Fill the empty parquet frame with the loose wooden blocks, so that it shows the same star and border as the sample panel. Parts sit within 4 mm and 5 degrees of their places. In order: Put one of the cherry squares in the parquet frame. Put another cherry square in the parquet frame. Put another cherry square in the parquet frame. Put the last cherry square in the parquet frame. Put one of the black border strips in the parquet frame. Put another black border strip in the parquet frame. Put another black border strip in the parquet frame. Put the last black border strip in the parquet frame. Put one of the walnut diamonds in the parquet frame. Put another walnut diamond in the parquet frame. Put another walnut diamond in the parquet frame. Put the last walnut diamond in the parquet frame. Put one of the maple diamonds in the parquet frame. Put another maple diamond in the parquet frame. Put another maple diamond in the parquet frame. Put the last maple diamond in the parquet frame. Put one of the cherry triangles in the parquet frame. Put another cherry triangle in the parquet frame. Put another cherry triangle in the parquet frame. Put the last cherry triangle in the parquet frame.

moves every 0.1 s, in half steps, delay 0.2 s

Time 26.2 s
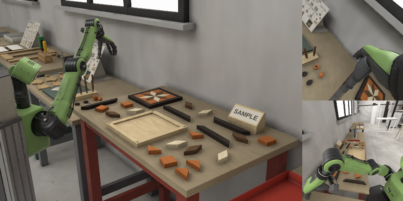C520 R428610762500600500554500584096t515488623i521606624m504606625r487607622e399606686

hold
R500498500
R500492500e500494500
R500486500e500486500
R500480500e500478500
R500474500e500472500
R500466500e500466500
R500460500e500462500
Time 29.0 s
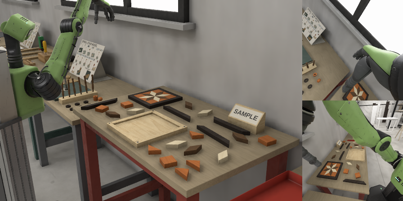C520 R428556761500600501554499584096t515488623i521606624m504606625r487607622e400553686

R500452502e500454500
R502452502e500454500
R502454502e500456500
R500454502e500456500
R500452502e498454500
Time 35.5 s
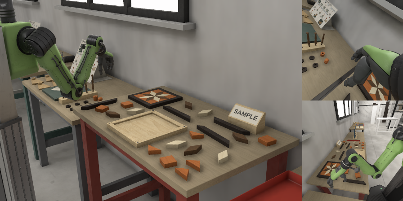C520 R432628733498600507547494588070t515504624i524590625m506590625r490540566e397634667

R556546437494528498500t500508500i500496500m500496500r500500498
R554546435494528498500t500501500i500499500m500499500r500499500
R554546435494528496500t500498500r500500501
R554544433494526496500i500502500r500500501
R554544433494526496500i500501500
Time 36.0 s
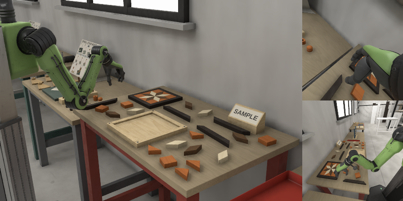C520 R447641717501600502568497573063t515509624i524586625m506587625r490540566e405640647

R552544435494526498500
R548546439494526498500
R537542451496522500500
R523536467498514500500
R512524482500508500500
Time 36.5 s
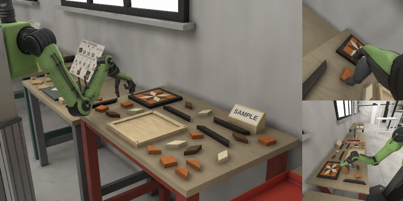C520 R460653701503600497583499555065t515507624i524587625m506587625r490540566e412641629

hold
hold
hold
R498508500
R498518500
R498526500500500502500
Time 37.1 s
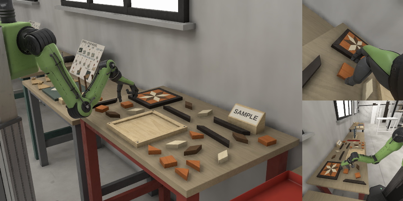C520 R462656698503600497585499552065t515507624i524587625m506587625r490540566e412641626

R498530500
R498528500
R498522500502500500500
hold
R500502500500500500500
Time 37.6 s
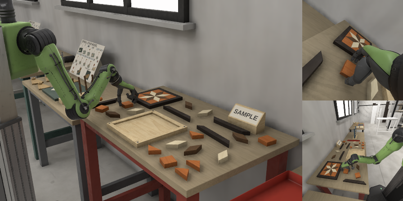C520 R461663698502600497585500553065t515507624i524587625m506587625r490540566e410642624

R500500500
Rt500509500i500492500m500492500
Rt500512500i500488500m500488500
Rt500512500i500488500m500488500
Rt500502500i500499500m500499500
Rt500506499i499499499m500499499r500500498
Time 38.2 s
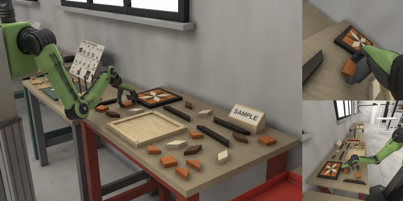C520 R461664698502600498585500553049t515514624i524579626m506579626r490540566e410642624

Rt501511498i499497499m500498498r500500497
Rm500496499r500500497
Rt501511499i500493500m500494499r500500497
Rm500493499r500500497
Rr500500497
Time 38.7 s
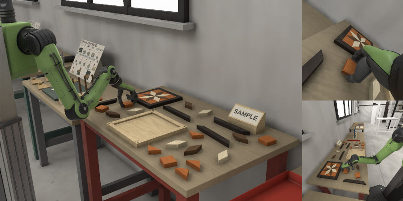C520 R461664698502600498585500553047t515516624i524579625m506579625r490540563e410642624

Rm500494499r500500497
R500494500
R500482500m500495499r500501497
R500468500498500498500
R500458500
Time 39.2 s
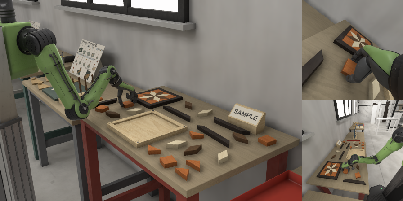C520 R461662698502600498585500553047t515515624i524578626m506578625r490540558e410642624

R500456502498500498500r500501499
R500458502
R500468500498500498500
Rr500501499
R500496500
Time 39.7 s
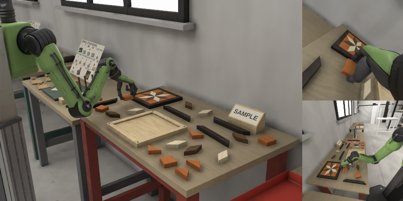C520 R461652698503600496585499553047t515515624i524578626m506578625r490542556e414640628

hold
hold
R498496500
R498488500e500488498
R500476500e498474498
R500464500e498462498
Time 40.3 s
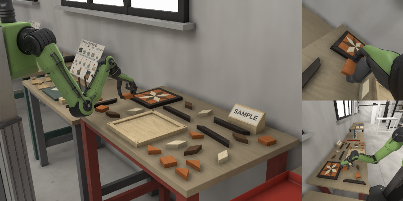C520 R461651698504600496585499553047t515515624i524578626m506578625r490543556e414639628

R500454500e502458500
R500444500e504456504
R500448500e502456502
R500454500e500456500
R500458500e498458498
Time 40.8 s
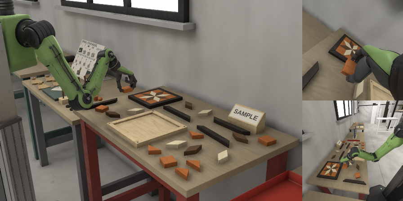C520 R461639698504600496585499553047t515515624i524578626m506578625r490543556e415628629

R500458500e500458498
R500458500e498458498
R498456500e500458500
R498458500e500458500
R500458500e500458500
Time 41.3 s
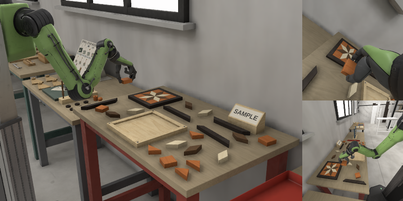C520 R461627698504600496585499553047t515515624i524578626m506578625r490543556e415616629

R500458500e500458498
R500458500e500458500
R500460500e500458498
R500466500e496460496
R500478500e494468494
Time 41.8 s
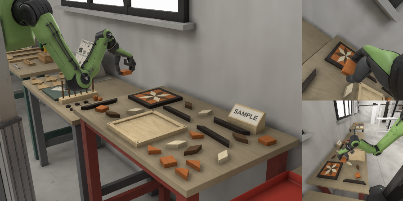C520 R461616698504600496585499553047t515515624i524578626m506578625r490543556e415605629

R500490500
hold
hold
R500508488500500498500
R501520472500502496500
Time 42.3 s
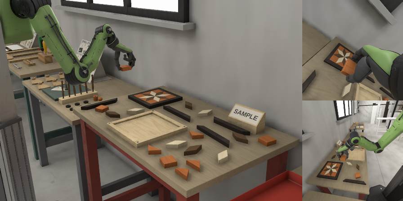C520 R461612698504600496585499553047t515515624i524578626m506578625r490543556e414601628

R501536448500504492500
R504548428500504490500
R504556418500504490500
R506558416500504492500
R506556414500502494500
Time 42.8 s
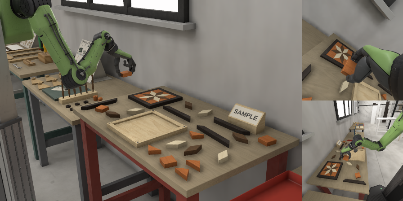C520 R462621686510599496586494551047t515515624i524578626m506578625r490543556e413599606

R504554412500500494500
R504552412500498496500
R504550410500496500500
R506546408498496502500
R506544408498496506500
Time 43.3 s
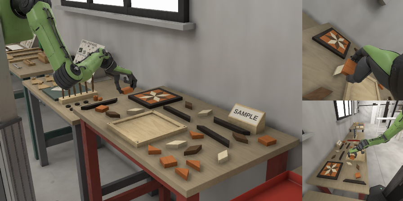C520 R464636662514599496586490550047t515515624i524578626m506578625r490543556e416583577

R506542408498496508500
R508542406498494512500
R506542410498496514500
R504542418500496514500
R504534438502498512500
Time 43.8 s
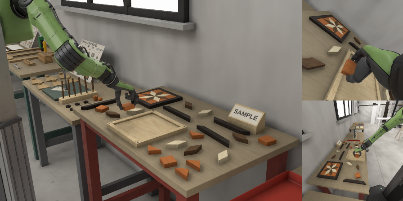C520 R467648637508600495584496555047t515515624i524578626m506578625r490543556e427560564

R501522462502498508500
R498510484502500504500
hold
R500500500
hold
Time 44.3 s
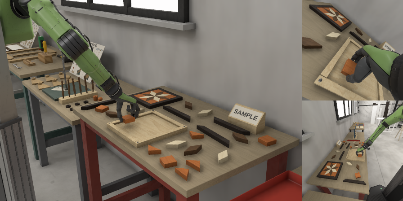C520 R467654625499600497583502556047t515515624i524578626m506578625r490543556e428555563

R500502500
R498512500502498500500
R498524502506498498500
R498528500
R498524500502500498500
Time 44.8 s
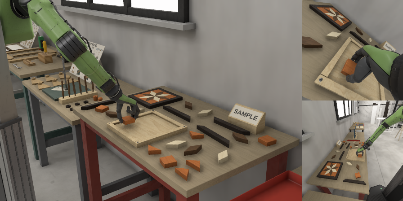C520 R467657625500600499583501556047t515515624i524578626m506578625r490543556e425559562

R500514502
hold
R500500500500500500500
hold
Rt501509499i500496499m500497500
Rt500503500i500499500m500499500
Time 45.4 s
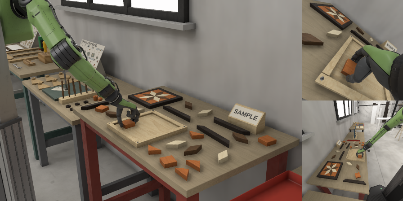C520 R467661625501600500583499556047t515515624i524578626m506578625r490543556e421564562

Rt500499500i500501500m500501500
Rt500498500i500502500m500502500
Rt500497500i500503500m500503500
Rt500496500i500504500m500504500
Rt500496500i500504500r500498504
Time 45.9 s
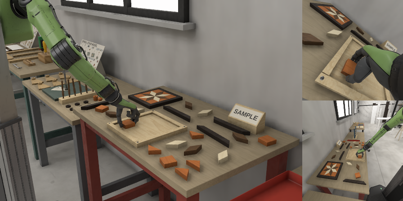C520 R467661625501600500583499556051t515514624i524580626m506580625r490543556e421564562

Rr500499505
Rt500499500r500500507
Rr500499506
Rr500499505
hold
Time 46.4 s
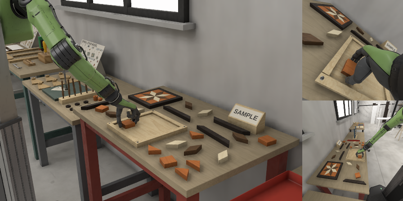C520 R467661625501600500583499556059t515510624i524584626m506583625r490542562e421564562

hold
R500488502
R502474502498500502500
R508462500496506504500
R514456498496514504500t500497500i499503500m500504500
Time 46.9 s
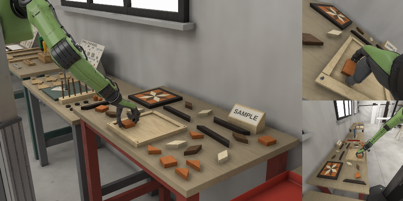C520 R467659626500600499583500556059t515510624i524584626m506583625r490541565e424560562

R524460493496522502500
R530470483498530502500
R535480473502534500500i500501500
R535488469502534498500
R535494463504534498500
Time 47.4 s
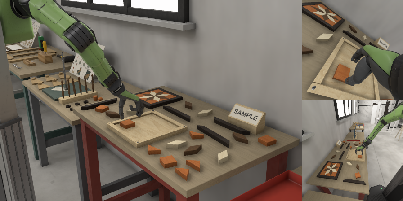C520 R473649623498600497592503540065t515507624i523587626m506587625r490541565e437546566

R531498459506534498500
R529502457506534498500
R525502453506534498500
R523502451506534496500
R521500453506534496500
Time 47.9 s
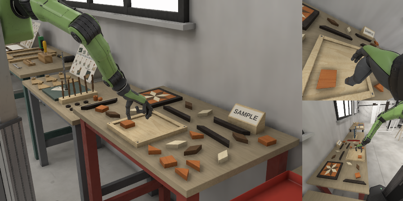C520 R482649613499600503600501509065t515507624i523587626m506587625r490541565e440541568

R519502450508534496500
R519502448508532496500
R513508444510532496500
R507512446510528498500
R499514456510520500500
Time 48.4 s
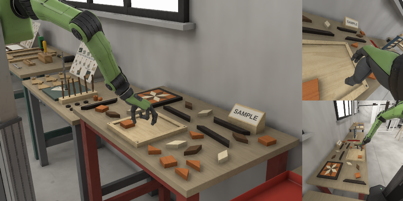C520 R488650599503599509597499478065t515507624i523587626m506587625r490541565e440540567

R497512470506514502500
R496506484
R498502496500502500500
hold
hold
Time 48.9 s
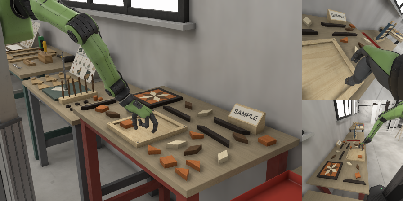C520 R488652591505599515593501464065t515507624i523587626m506587625r490541565e437542565

R500498500 B500500501
B500500511
B500500528
R500500504 B500500546
B500500557
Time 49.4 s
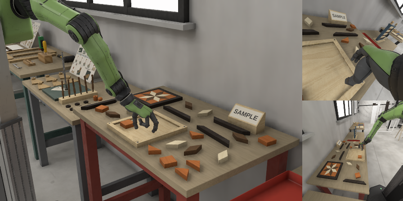C520 R489652596504599515594501467065t515507624i523587626m506587625r490541565e440542569

R500498504500500500500 B500500559
R500498502 B500500553
B500500539
R499500498 B500500520
R499500496 B498500508
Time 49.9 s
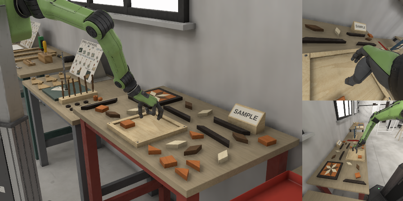C520 R493652628501599516599501486065t515507624i523587626m506587625r490541565e450542591

B494500508
B489500517
B483500528
B478499538
B473499546
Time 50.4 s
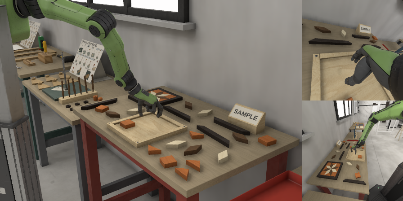C520 R492652632500599516600501492065t515507624i523587626m506587625r490541565e451542593

R499500502 B469499552
B464498559
B461498566
B458497571
B455497574
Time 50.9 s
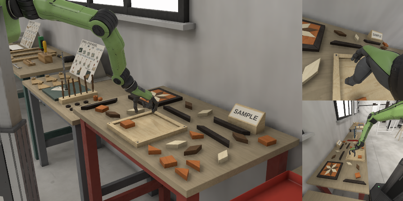C520 R485652648497599516599501513065t515507624i523587626m506587625r490541565e452542601

R499498502 B453497578
B452496579
B451496582
B450496581
B451496580
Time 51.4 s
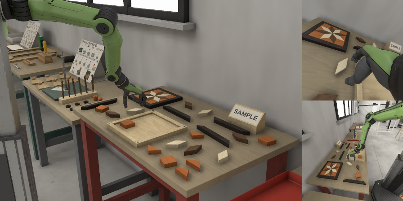C520 R468652667493599514591501541065t515507624i523587626m506587625r490541565e452542612

B453496579
B454496576
B456497571
B459497567
B463497562
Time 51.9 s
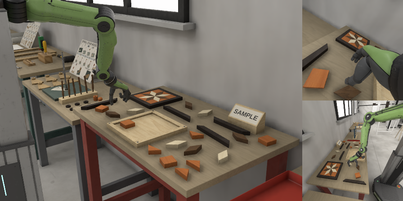C520 R448652679489599511575501566065t515507624i523587626m506587625r490541565e448542622

B466497555
R501502502 B470498547
B475498539
B481499532
R500500500 B486499524
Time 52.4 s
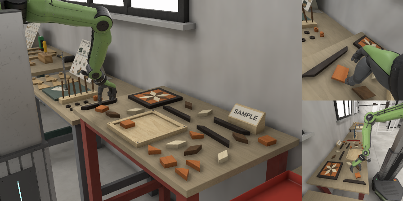C520 R433652684487599509560501580065t515507624i523587626m506587625r490541565e444542628

B491499516
R500500500 B496499508
R500500500
hold
hold
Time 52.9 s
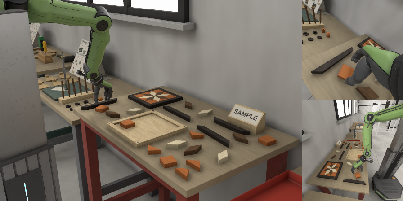C520 R430652685486599508557501582065t515507624i523587626m506587625r490541565e443542629

hold
hold
hold
hold
R500508502 B500500500
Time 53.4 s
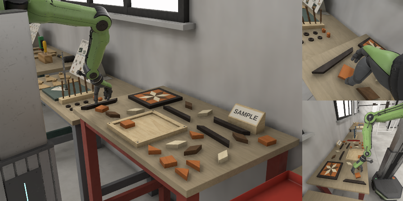C520 R429652685486599508556501583065t515507624i523587626m506587625r490541565e443542630

R498516502502500502500
R498532500502500502500
R496544501502498502500
R494544501
R495532503
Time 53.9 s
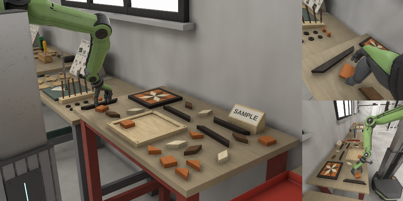C520 R429659685485598510556500583065t515507624i523587626m506587625r490541565e444553621

R496518503
hold
hold
Rt500504500i500496500m500496500
Rt500512500i500489500m500488500
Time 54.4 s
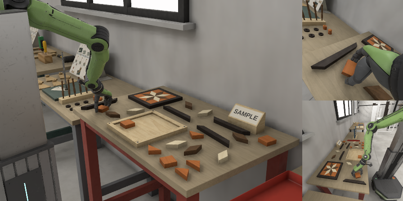C520 R428663685485598510556500583065t515507624i523587626m506587625r490541565e442560617

Ri500489500m500488500
Rt500501500i500500499m500499500
Rt500504499i500499499m500499499
Rt501509499i500497500m500497499r500500497
Rt501512499i500494500m500494499
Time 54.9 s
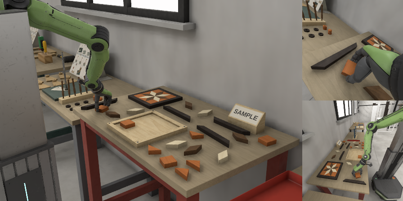C520 R428663685485598510556500583051t515514624i523580625m506580625r490541565e442560617

Rt501510499r500500497
Rt500511499i499493500m500493499r500500497
Ri499493499
Rr500500497
R500498500t501512498r500501497
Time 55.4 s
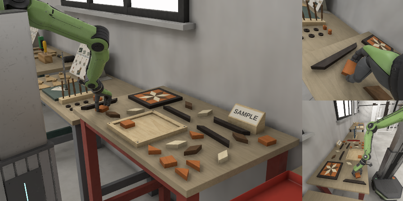C520 R428663686485598510556500583047t515516624i523578626m507578625r490541561e442560617

R502488500
R500476502500502500500
R495464505502504498500i500495500r500501498
R486456509505506493500
R473452516508510488500
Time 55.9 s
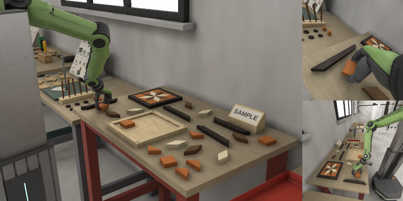C520 R428659686486598511557499582047t515516624i523578625m507578625r490542557e443554620

R462454522514514487500
R447460529516516490500
R438466535515520495500
R436486536510520500500
R439504531505520505500
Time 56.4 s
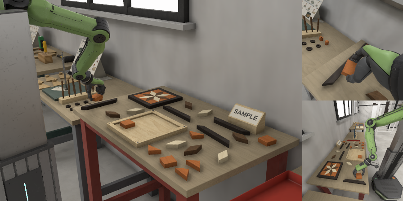C520 R417647693497597524567485573047t515516624i524578626m507578625r490543556e441556624

R453514522501516506500
R470514514499510506500
R485508507
hold
hold
